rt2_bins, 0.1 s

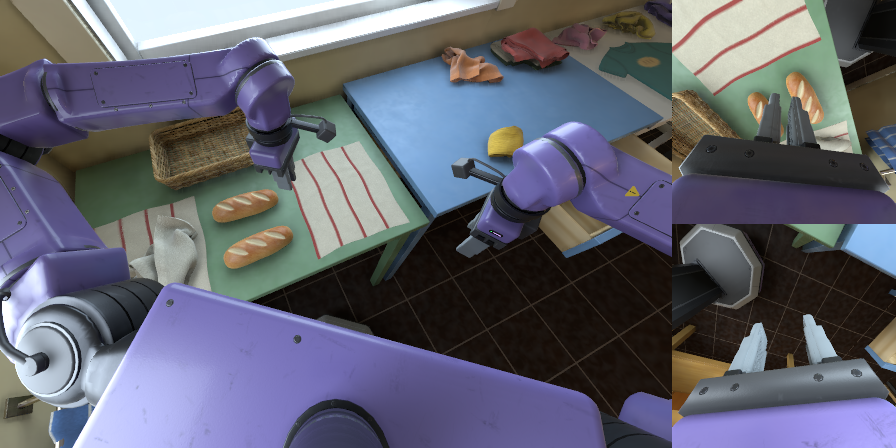R 356 -188 994, 1 0 -100, 94 -34 1, 49. L 385 191 1014, 0 0 -100, -100 -1 0, 14. Base. Head 14 63. Camera 103 15 1427, 45 11 -89, 25 -97 0

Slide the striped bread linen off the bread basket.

0 128 128 128 128 128 128 123 128 128 128 128 128 128 217 145 128 128 128 128
